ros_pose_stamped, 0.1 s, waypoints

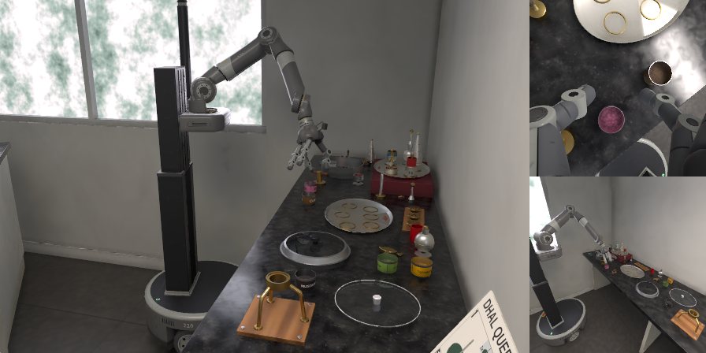R 599 -327 129, 27 -43 -86, -75 -65 9, 59, tips 0 -43 176, 30 124 157, 0 40 179, -30 125 156. Base. Camera 519 -2070 604, -8 95 -29, 100 8 -1
pose: {position: {x: 0.5991, y: -0.3269, z: 0.1293}, orientation: {x: 0.882, y: -0.390, z: 0.221, w: 0.146}}
gripper: {position: 0.0593}
thumb: {thumb_x: 0.0000, thumb_y: -0.0427, thumb_z: 0.1758}
index: {index_x: 0.0303, index_y: 0.1244, index_z: 0.1573}
middle: {middle_x: 0.0000, middle_y: 0.0399, middle_z: 0.1786}
ring: {ring_x: -0.0303, ring_y: 0.1252, ring_z: 0.1564}
base: {forward: 0.0000, left: 0.0000, turn_left: 0.000}

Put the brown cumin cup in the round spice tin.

pose: {position: {x: 0.5748, y: -0.3991, z: 0.1293}, orientation: {x: 0.910, y: -0.322, z: 0.230, w: 0.126}}
gripper: {position: 0.0591}
thumb: {thumb_x: 0.0000, thumb_y: -0.0432, thumb_z: 0.1758}
middle: {middle_x: 0.0000, middle_y: 0.0394, middle_z: 0.1786}
ring: {ring_x: -0.0303, ring_y: 0.1259, ring_z: 0.1564}
